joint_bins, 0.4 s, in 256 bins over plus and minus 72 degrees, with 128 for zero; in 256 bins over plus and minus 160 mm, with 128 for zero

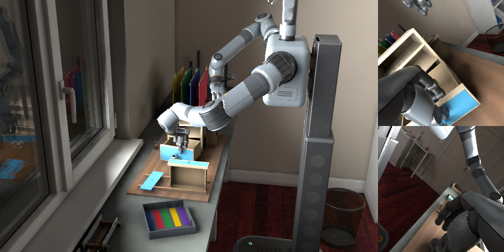R joints 57 98 -79 135 142 -43 -87, 331 -168 217, -5 25 -97, -17 95 26, 25, tips 17 26 124, 25 67 125, 6 67 125, -13 40 66. L joints 47 46 -69 97 98 -49 -59, 477 33 82, -1 -8 -100, 19 98 -8, 4, tips 16 -36 123, 24 -57 125, 6 -57 124, -13 -42 57. Torso joints 721. Base. Camera 99 1905 967, 17 -91 -37, -98 -18 1

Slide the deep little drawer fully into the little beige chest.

128 128 128 128 128 128 128 66 128 128 128 128 128 128 128 128 128 128 128 128 124 138 124 144 108 142 159 0 128 128 128 128 128 128 128 128 128 128 128 128 128 128 128 128
